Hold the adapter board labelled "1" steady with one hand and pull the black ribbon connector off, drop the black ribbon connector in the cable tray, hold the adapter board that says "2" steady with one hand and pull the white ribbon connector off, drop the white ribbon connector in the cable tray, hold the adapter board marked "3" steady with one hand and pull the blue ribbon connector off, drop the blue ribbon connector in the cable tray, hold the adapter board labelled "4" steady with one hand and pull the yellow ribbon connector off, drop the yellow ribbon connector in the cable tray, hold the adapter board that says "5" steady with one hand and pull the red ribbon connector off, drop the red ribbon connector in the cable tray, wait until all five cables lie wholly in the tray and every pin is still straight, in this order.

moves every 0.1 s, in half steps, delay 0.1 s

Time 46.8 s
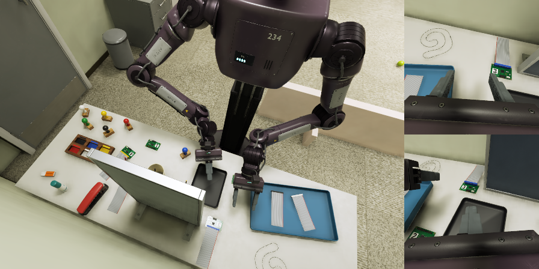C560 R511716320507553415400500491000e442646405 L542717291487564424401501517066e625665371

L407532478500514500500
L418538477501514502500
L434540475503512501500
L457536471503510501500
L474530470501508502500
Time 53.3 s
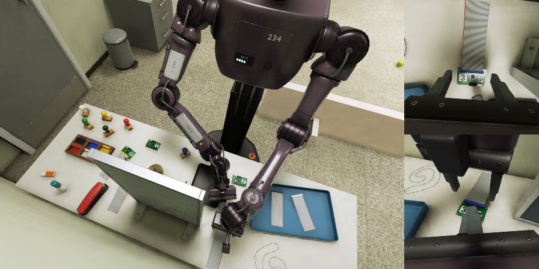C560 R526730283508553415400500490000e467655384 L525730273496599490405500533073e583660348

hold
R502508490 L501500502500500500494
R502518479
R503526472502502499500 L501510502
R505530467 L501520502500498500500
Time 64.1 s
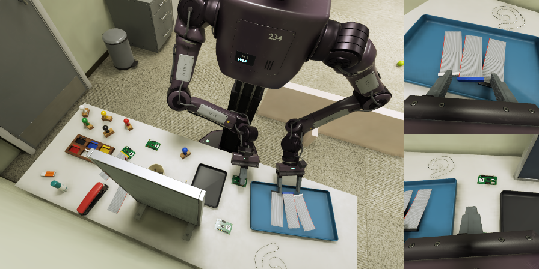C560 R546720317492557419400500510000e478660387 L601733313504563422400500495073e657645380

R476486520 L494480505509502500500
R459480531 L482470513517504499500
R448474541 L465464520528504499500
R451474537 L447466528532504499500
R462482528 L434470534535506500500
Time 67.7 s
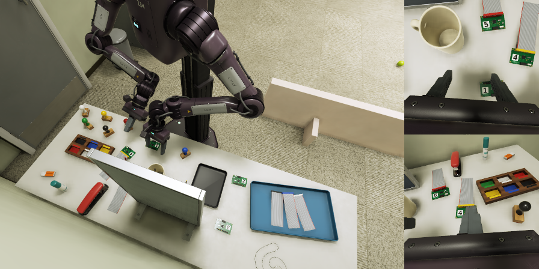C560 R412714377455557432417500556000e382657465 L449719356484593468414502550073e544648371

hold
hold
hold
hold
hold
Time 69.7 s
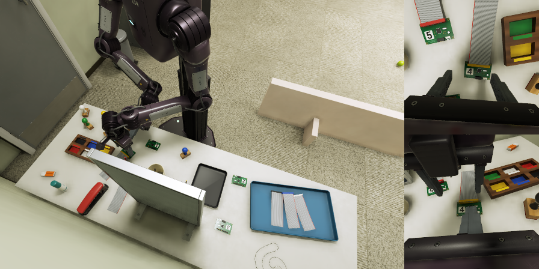C560 R414727371452557434419500559000e391662463 L410727358497600495418501557073e496670393

R492510488 L493516503505500498500
R498504495 L499506503502500499500
hold
hold
hold
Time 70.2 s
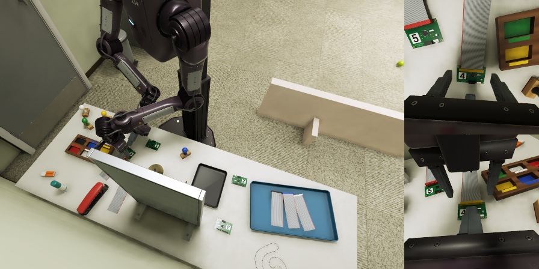C560 R413730367452557434419500558000e393663462 L407730359500600500419500558073e490670394

L501500502
hold
hold
R499498503
hold
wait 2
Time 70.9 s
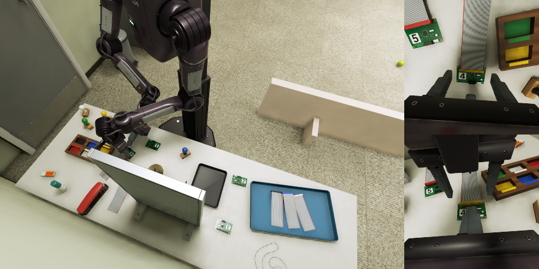C560 R412730367452557434419500558000e393662462 L407730359500600500419500558073e490670394

R495506494 L503510501500500500494
R488516483 L503520503
R484526474 L502528504
R484532474 L501532502
R488530483 L501528502
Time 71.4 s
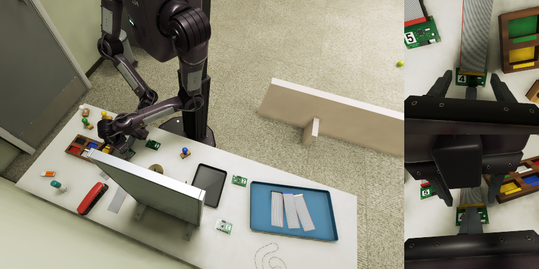C560 R410734364452557434419500558000e394663461 L407735359500600500419500558073e490670394

R494526496 L501522502
R496524506504500498500 L501514502
R499526512508500499500 L499506503
R500534515510498498500
R498540516512498497500 L500502500
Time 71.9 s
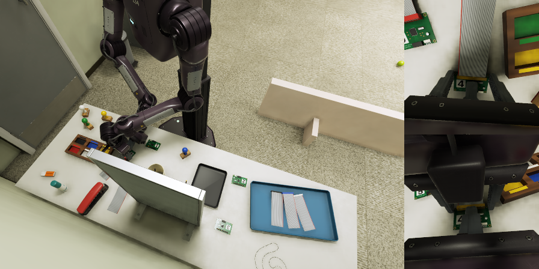C560 R408739361452558434419500559000e397663460 L407740359500600500419500558067e489670393

hold
hold
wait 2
R496540515
L498500496
hold
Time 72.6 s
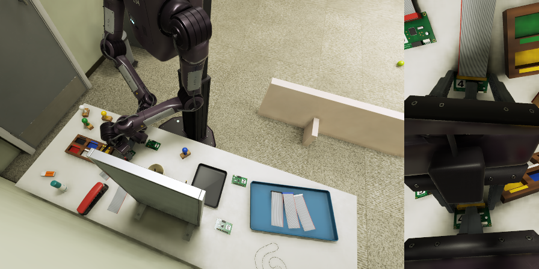C560 R408739361453558433419501558000e397663460 L407740359500600500419500558067e489670393

hold
hold
L499500498500500500474
hold
hold
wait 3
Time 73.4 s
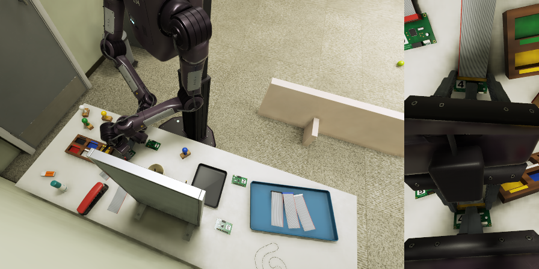C560 R408739361453557433419501558000e397663460 L407740359500600500419500558057e489670393

L499500498
hold
L497498499
L496492500
L494490501499500498500
L493488499495500494500
L495488498
L498490496500498500500
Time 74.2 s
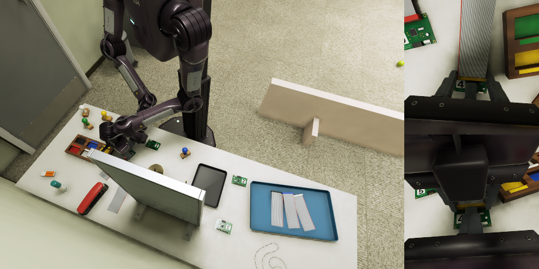C560 R408739361452558434419500558000e397663460 L407740359502600498419503558055e489670391

L498488496503498507500
L498488496508500512500
hold
L497490497498500501500
L495488498496500495500
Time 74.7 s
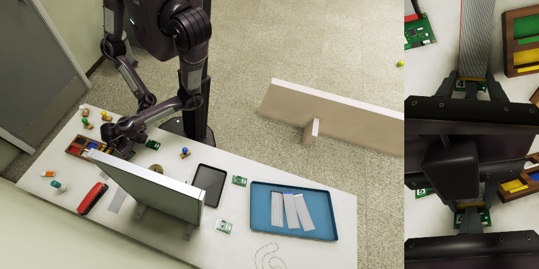C560 R408739361453558433419501558000e397663460 L407740359497600502419497558055e489670395

L495486498
L502490499
L502490499499500498500
L502486499
L502482499
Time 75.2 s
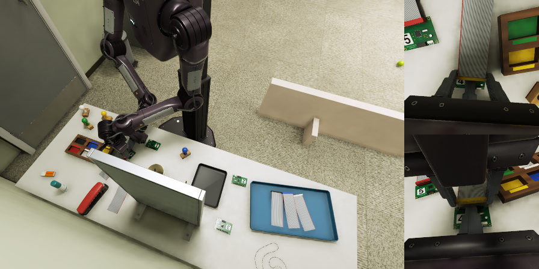C560 R408739361453558433419501558000e397663460 L406736359499600499419500558055e489670393

L500478500
L500476500
L499480498
hold
hold
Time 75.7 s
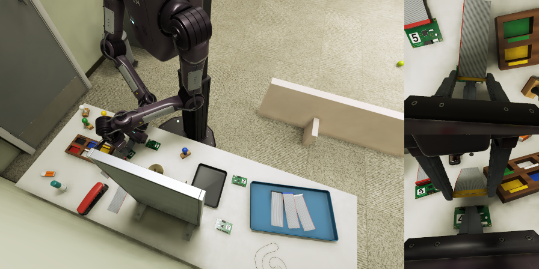C560 R408739361453558433419501558000e397663460 L407730359500600499419500558055e490670394

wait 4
L498502496
hold
hold
hold
R497520508506500499500
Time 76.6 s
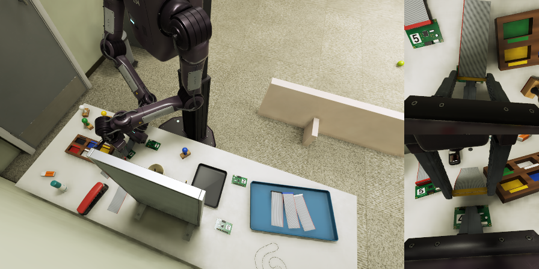C560 R408739361453558433419501558000e397663460 L406730359500600499419500558055e489670393

R499502503501500502500 L500498500
R500488500 L500488500
R505474506 L503474501
R511454526 L509460505497502503500
R510444546 L513454505493506510500
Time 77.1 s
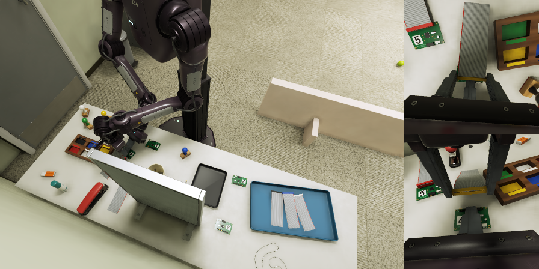C560 R408737361452557433419500558000e395663460 L406728358500600500419500558055e490670394

R488444562 L522464501487510515500
R464448573502498499500 L528478499483512521500
R447452578 L530488500482514523500
R441454579502498499500 L529492502480516524500e593480492
R439454580504500498500 L523492507478518525500e593472474
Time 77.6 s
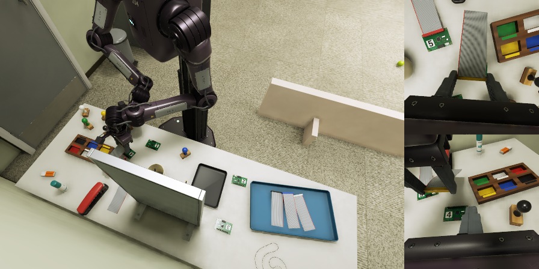C560 R404723376453559434418500557000e379658472 L411719358486598489424496565055e506669395

R439452580504500498500 L515492515479518527500e588464448
R438454578502498499500 L504492524479518527500e573460419
R439456575502498499500e449432582 L495492533479516527500e548460411
R449462567e462434572 L490492537479516527500
R462468552 L489492540481518526500
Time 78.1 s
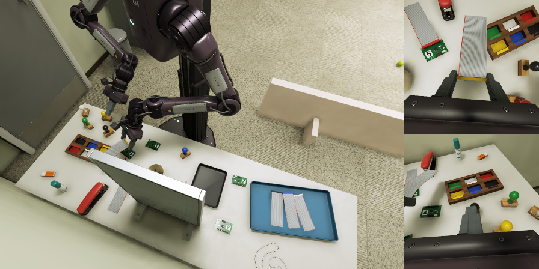C560 R386708400456562435417500556000e362642493 L415716363457586474439494579055e528659379

R479482531500500500500 L491492539478518525500
R494494511 L491492539478516525500
L492492536480514524500
L492492532484514523500
L494494525488510516500
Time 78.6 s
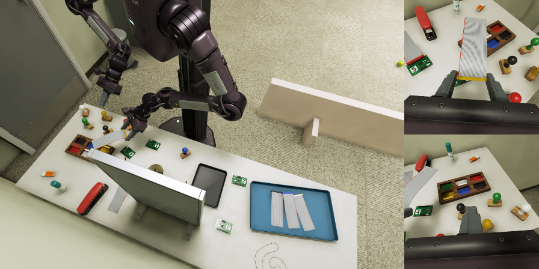C560 R380704407456562435417500556000e359634502 L412714373434568467453497588055e530655372

L497494517491506510500
L500496509496504506500
L502500504
hold
hold
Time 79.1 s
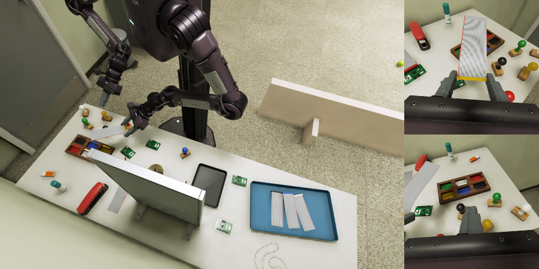C560 R380704407456562435417500556000e359635502 L410713377426559467459500591055e531655373

hold
hold
L503498503
R503500501 L504498505
hold
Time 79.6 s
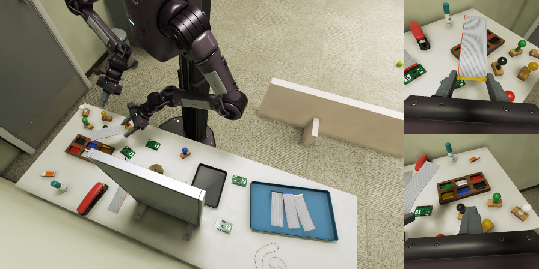C560 R380704407456562435417500556000e359635502 L411713377426559467459499591055e531655373

hold
hold
hold
hold
hold
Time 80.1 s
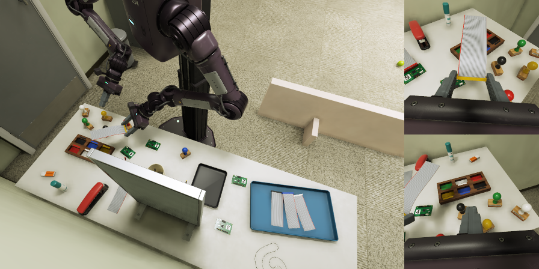C560 R380704407456562435417500556000e359635502 L411713378426559467459499591055e531655373

hold
B500500503
B500500513
B500500528
B500500542
B500500553
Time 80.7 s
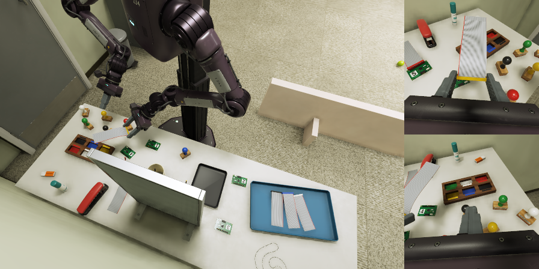C560 R382704403459562433415500552000e357635497 L414713375428559464455500589055e534655376

B501500562
B501500568
B500500572
B500501572
B501501567
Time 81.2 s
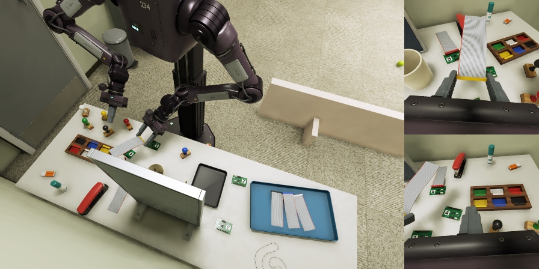C560 R397704381478562424404500528000e349635469 L435713363440559446433499574055e549655394

B501500561
B500500551
B500500540
B500500526
B500500512
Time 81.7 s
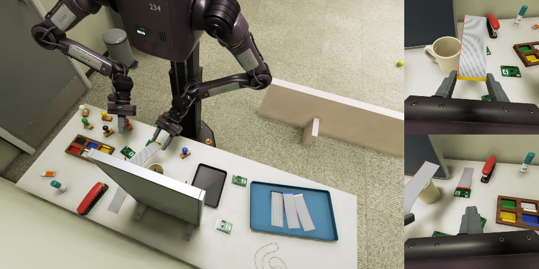C560 R412704368493562422400500508000e347635442 L453713358452559435419499559055e560655412

hold
hold
B500500500
hold
hold
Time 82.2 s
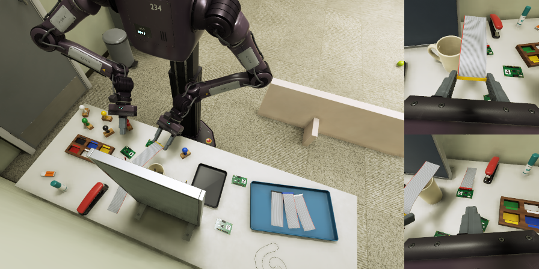C560 R413704368494562422400500507000e347635440 L454713358453559434419500558055e560655414

hold
hold
hold
L515500495500498500500
L533502490500496500500
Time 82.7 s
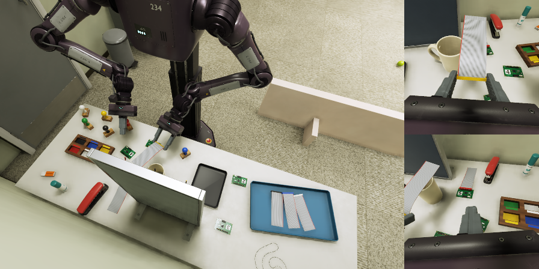C560 R413704368494562422400500507000e347635439 L454713358453559434419499558055e560655414

L557506481498492501500
L580508469498486501500
L597510463500484500500
L603512461500484500500
L605512460498482501500
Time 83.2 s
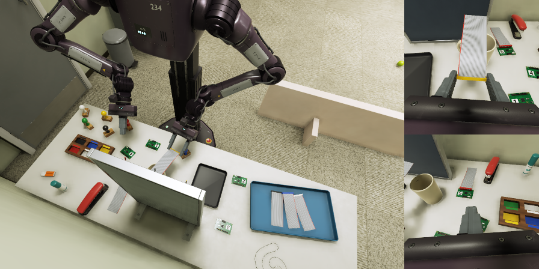C560 R413704368494562421400500507000e347635439 L472715351459559430413500550055e570646411

L605512460497482499500
L605512460497482499500
L605512460500482500500
L606512462500482500500
L606512462497482499500
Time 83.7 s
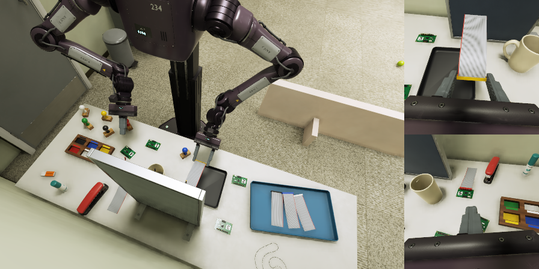C560 R413704367494562422400500507000e347635439 L501718340471558424406499535055e580633406

L606512462497482499500
L605510460499482498500
L604510463499482498500
L604510463498482501500
L606512462498484501500
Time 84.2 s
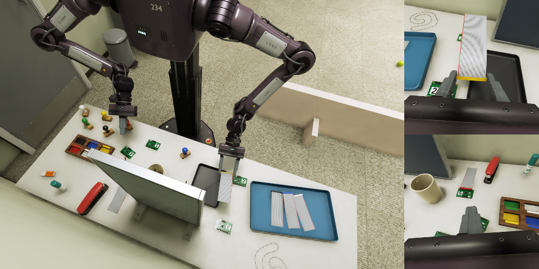C560 R413704367494562422400500507000e347635439 L533722328486557419402500517055e584623401

L606512462499484498500
L604510463499482498500
L602510463500482500500
L593516467500482500500
L577520472497484499500
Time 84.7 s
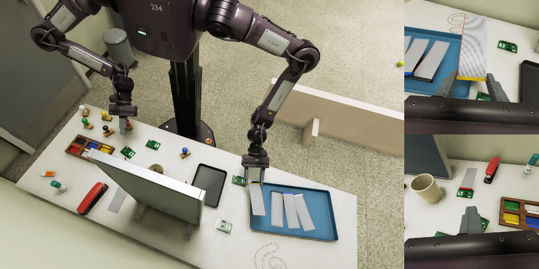C560 R414704367494562422400500507000e347635439 L563726316499556417400500502055e585619399

L552526484499488498500
L529528491500490500500
L512520497
L501510502500498500518
hold
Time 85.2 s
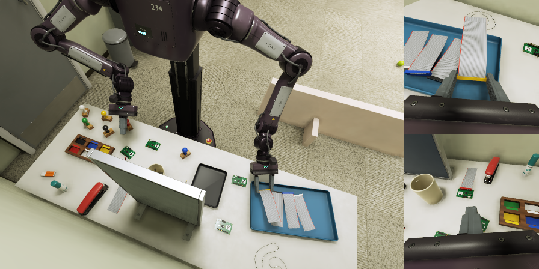C560 R414704367494562422400500507000e347635440 L573733313506556417400500492055e583626401

L499500503
hold
hold
hold
hold
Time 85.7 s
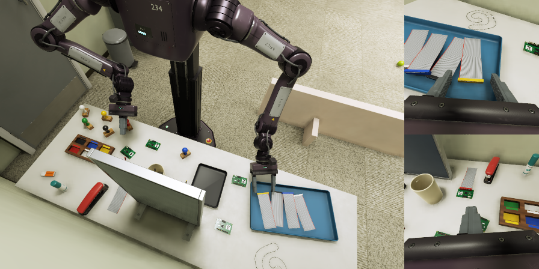C560 R414704367494562422400500507000e347635440 L573733313506556417400500492073e582627401

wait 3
L500496504
hold
L499496503
hold
hold
L495486502502500499500
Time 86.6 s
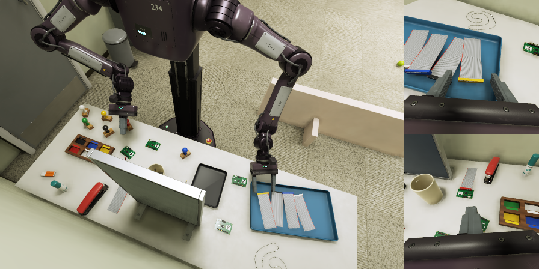C560 R414704367494562422400500507000e347635440 L573733313506556417400500492073e582627401

L488476503504502498500
L467466504506504499500
L442462506510506498500
L418468508512506497500
L401474509513506499500
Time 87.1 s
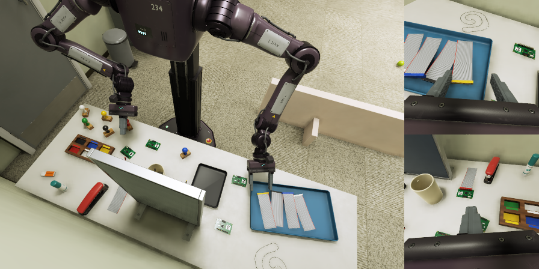C560 R414704367494562422400500507000e347635440 L566727313505560420400501495073e585618397

L393478510514508498500
L390478509514508498500
L390478509513508499500
L392478509513508499500
L393478510514508498500
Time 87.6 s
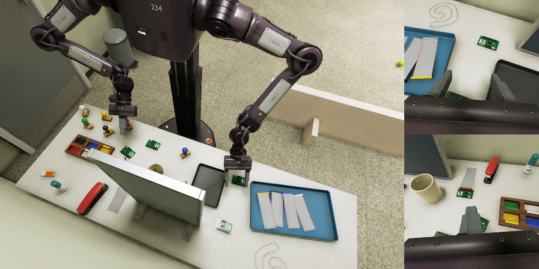C560 R413704367494562422400500507000e347635439 L537721315501570429400503502073e584618394

L391478511514508498500
L391480511514506498500
L392480513513506499500e460574504
L393480515513508499500e451578504
R501498502 L393482521514508498500
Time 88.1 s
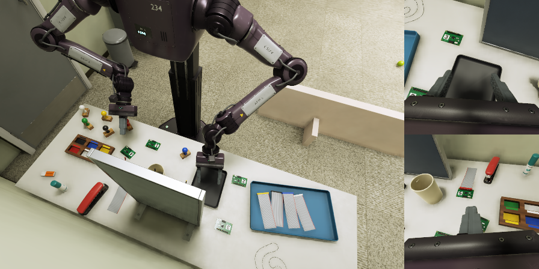C560 R413704367494562422400500507000e347635439 L507715317498579438400505509073e577633395

R501488493 L392484524514508498500
R502478479498498501500 L393486526513508501500
R503468463496496500500 L393488526513506501500
R507464451496494500500 L394488527514506498500
R507490447496492500500 L394486527514508498500
